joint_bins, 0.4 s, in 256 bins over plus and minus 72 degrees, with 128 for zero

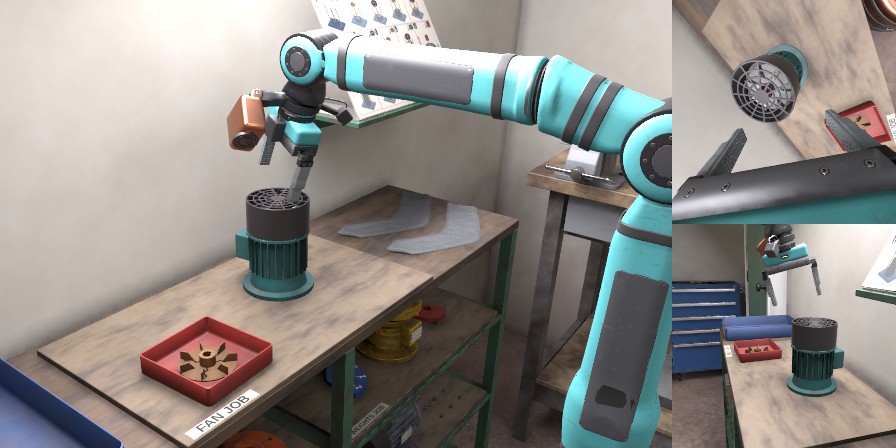R joints -5 -8 97 0 73 -62, 639 46 257, 30 2 -95, -88 40 -27, 110. Camera -101 936 654, 52 -76 -39, -82 -58 2

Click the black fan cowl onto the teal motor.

128 125 130 128 123 128 255
